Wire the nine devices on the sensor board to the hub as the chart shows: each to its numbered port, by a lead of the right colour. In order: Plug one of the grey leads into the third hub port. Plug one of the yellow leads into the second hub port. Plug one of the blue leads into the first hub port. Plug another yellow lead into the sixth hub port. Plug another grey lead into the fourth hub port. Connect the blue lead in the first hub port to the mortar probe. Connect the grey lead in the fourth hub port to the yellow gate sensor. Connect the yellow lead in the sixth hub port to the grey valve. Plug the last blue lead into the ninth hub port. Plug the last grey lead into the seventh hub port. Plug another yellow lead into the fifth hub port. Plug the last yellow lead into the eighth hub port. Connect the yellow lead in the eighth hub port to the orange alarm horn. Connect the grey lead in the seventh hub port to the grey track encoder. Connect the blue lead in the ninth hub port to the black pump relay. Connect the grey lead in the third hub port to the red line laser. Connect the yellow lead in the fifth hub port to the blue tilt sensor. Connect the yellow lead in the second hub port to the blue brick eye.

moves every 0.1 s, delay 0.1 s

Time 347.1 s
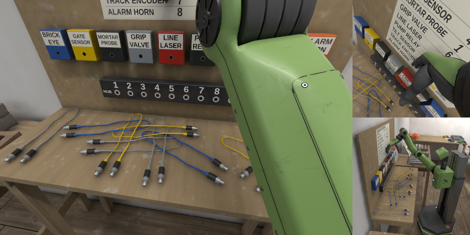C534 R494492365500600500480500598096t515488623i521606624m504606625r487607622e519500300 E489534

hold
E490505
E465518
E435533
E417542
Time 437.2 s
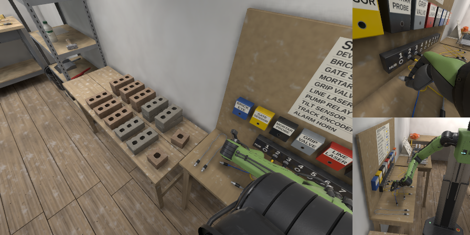C546 R592672354528585544592489462003t516533624i516558626m507545563r490543556e590610283 E466546

R508493493502518495500
R509494493503518495500
R509495493503517495500
R508497496502515496500
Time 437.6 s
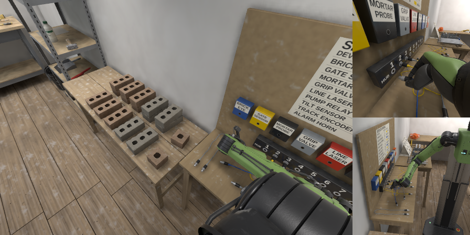C546 R597669350547580536576485436003t517533625i516558626m507545563r490543556e585613287 E466546

R508500501501512497500
R508503506501509499500
R507504508501505500500
R505503506500502500500
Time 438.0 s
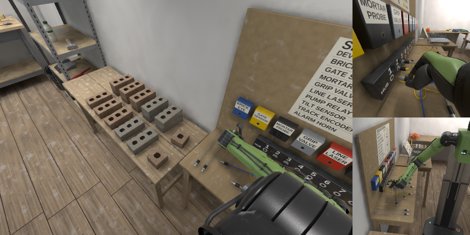C546 R600670352553579531566484427003t517533625i516558626m507545563r490543556e581614291 E466546

hold
hold
hold
hold
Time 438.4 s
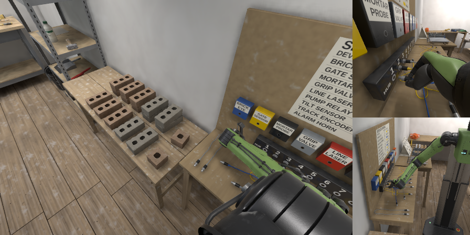C546 R601670353554579530565484426003t517533625i516558626m507545563r490543556e580615292 E466546

hold
hold
hold
hold
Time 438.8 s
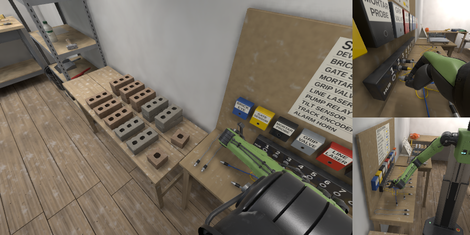C546 R601670353554579530565484426003t517533625i516558626m507545563r490543556e580614292 E466546

hold
R499500500500500500500
hold
hold
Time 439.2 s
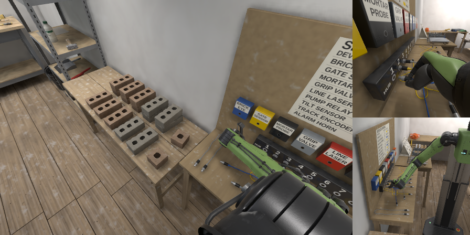C546 R601670353553579530565484426003t517533625i516558626m507545563r490543556e580614292 E466546

hold
hold
hold
R503500502499498500500
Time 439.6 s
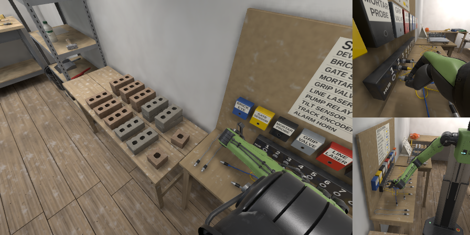C546 R601670353553579530565484426003t517533625i516558626m507545563r490543556e580615292 E466546

R505500505497496501500
R506500506
R505499505
R504499505
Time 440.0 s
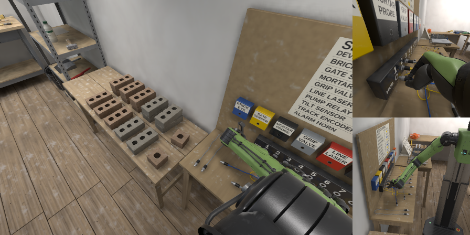C546 R603670355552580530568483429003t517533625i516558626m507545563r490543556e580614293 E466546

R504499504
R503500504
R502500504
R502500503
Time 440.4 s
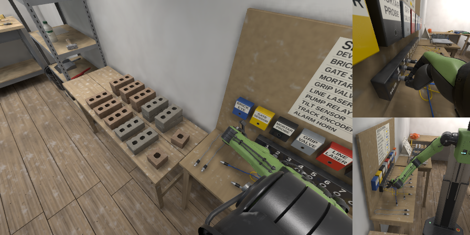C546 R604670356552580530568483429003t517533625i516558626m507545563r490543556e580613294 E466546

Rt503521492i504479491
R501500502t504524491i505475489
Rt504528488i506472486
Rt504531486i506469484
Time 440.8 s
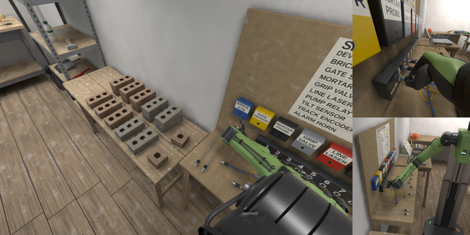C546 R605670357552580530568483429003t517533624i516558626m507545563r490543556e580613295 E466546

Rt504534484i507466481
Rt505535483i508465480
hold
hold
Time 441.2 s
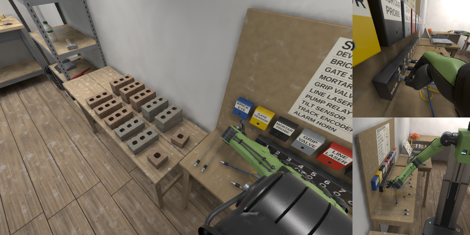C546 R605670357552580530568483429002t517534624i516557626m507545563r490543556e580613295 E466546

hold
hold
hold
hold
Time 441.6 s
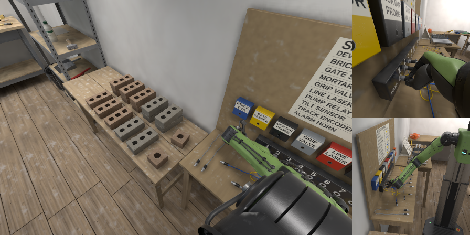C546 R605670357552580530568483429002t517534624i516557626m507545563r490543556e580613295 E466546

hold
hold
hold
hold
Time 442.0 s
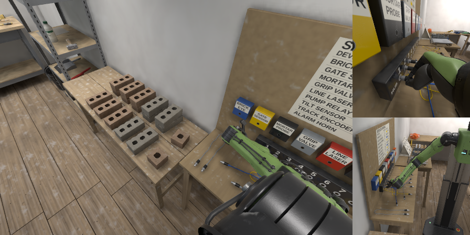C546 R605670357552580530568483429002t517534624i516557626m507545563r490543556e580613295 E466546

R504500504t504535483i508464479
R506501506501500500500
R506501507
R507501508
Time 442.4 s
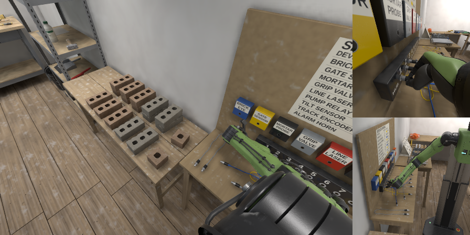C545 R606670358551580530568483428002t516534624i516558626m507545563r490543556e580613296 E466546

R509501510501499501500
R508502510
R506501508t506535482
hold
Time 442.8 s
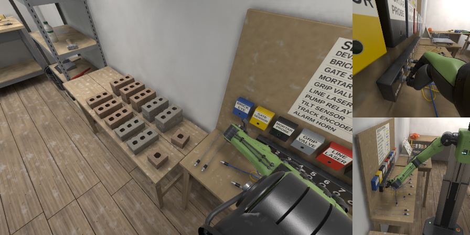C545 R607670360551580530568484428001t513535624i516558626m507545563r490543556e580613298 E466546

R503501504
R501501501500500500500
R499500499
R498500497500499500500
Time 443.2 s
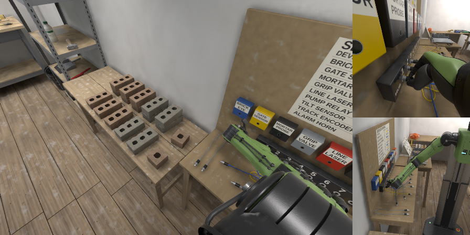C546 R606670359551580530568483428001t514535624i516558626m507545563r490543556e580613296 E466546

hold
R498500498t504532484i507466481
Rt504534483i507465480
Rt504535482i507463479
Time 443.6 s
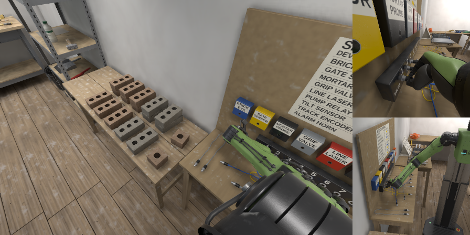C546 R606670358551580531568483429002t515535624i516558626m507545563r490543556e580613295 E466546

Rt503527488i505471486
Rt501510497i501490497
Rt500499500i499501500
Rt500498500i499502500
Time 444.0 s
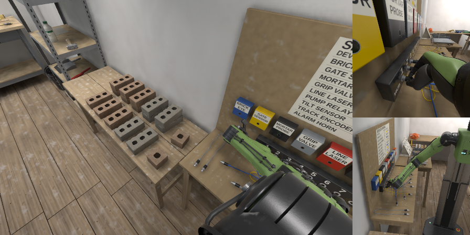C546 R606670358551580531568483429003t515534624i516559626m507545563r490543556e580613295 E466546

Rt500497500i500503500
Rt500496499i500503499
Rt500492500i499508499m500498503r500498504
Rt500494500i499507499m500499504r500497506
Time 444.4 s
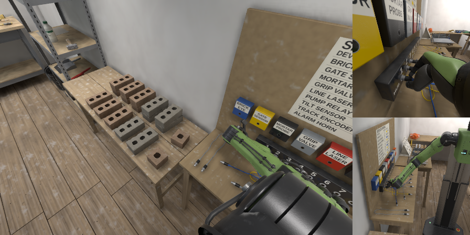C546 R606670358551580531568483429008t515530624i516563626m507545563r490543556e580613295 E466546

Rt500497501i499504500m500499508r500497507
Rm500500505r500499506
R499498499
R494492496499501499500i500499500m500500502
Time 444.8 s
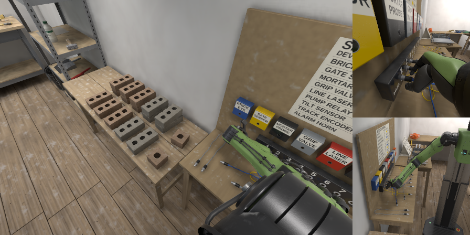C546 R606670358551580531568483429015t515526625i515569626m507543570r490540564e580613295 E466546

R489485492499500498500r500500501
R487483493498494498500m500500502
R489484495497489499500m499500502
R494487495494486499500m499500502
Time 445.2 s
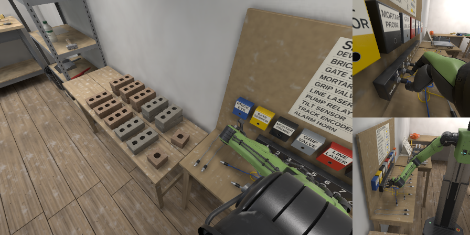C546 R601664355551580532572480433015t515526625i515568626m507543572r490540566e583612293 E466546

R498490494491485499500m500500502
R501493491489485498500
R503495488488486497500
R505498485488487497500
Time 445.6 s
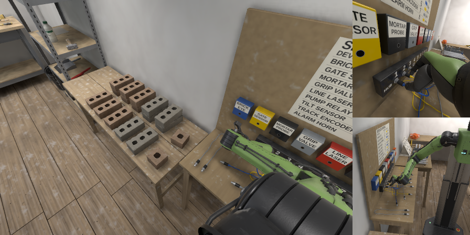C546 R600661352546583531584470454015t515526625i515568626m507543574r490540566e590608289 E466546

R507500483487488496500
R509502482486489496500
R510503482486489496500
R510504483487490496500
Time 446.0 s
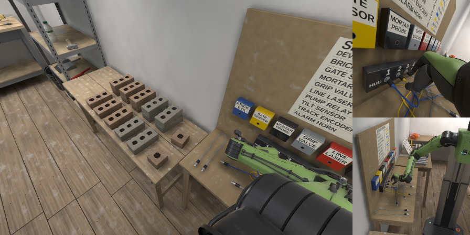C546 R604661343546586521588457480015t515526625i515568626m507543574r490540566e598602283 E466546

R510504484488492497500
R509503487490494497500
R507503490492495498500
R503502494
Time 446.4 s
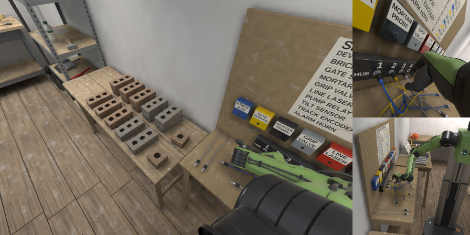C546 R608662338548586514588452495015t515526625i515568626m507543574r490540566e601599281 E466546

hold
R500500500500500500500
hold
B500500501
B500500508
B500500517
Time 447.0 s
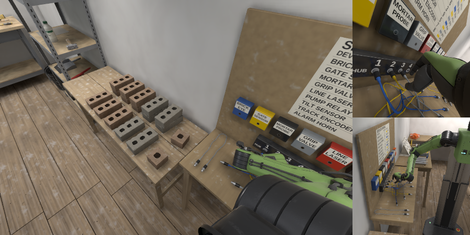C546 R609663337548587513587451498015t515526625i515568626m507543574r490540566e602598280 E466546

B500500519
B499500512
B492500510
B480500520
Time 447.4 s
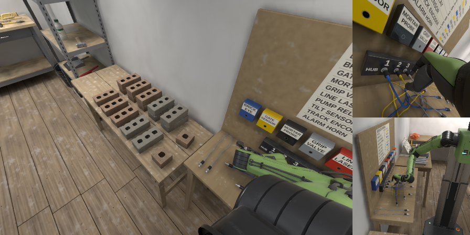C546 R609663336548587512587451498015t515526625i515568626m507543574r490540566e602598279 E466546

R501499498 B467499534
B455498547
R500499498 B446497555
B441497560
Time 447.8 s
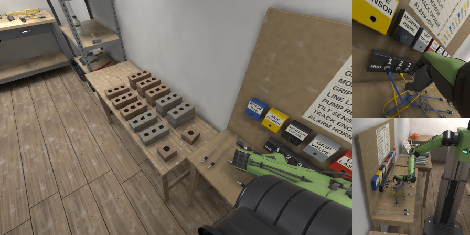C546 R609663336548587512587451498015t515526625i515568626m507543574r490540566e602598279 E466546

R500500500 B438497563
B439496563
B443497560
B450497551
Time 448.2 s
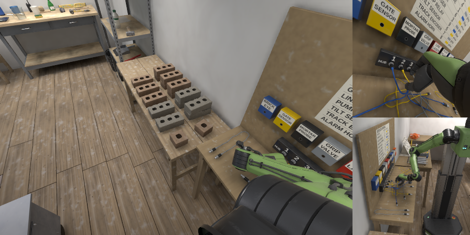C546 R608663337548587513587452498015t515526625i515568626m507543574r490540566e601598280 E466546

B459498541
B471499529
B485499515
R500501501
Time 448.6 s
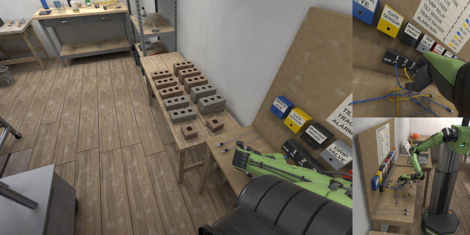C545 R608663337548587513588452498015t515526625i515568626m507543574r490540566e601598281 E466546

hold
hold
hold
hold
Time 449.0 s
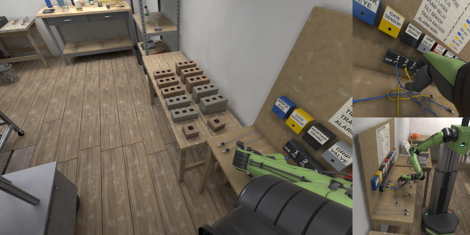C546 R609663336548587512587451498015t515526625i515568626m507543574r490540566e602598279 E466546

hold
hold
hold
R504502496496498499500 B500500500
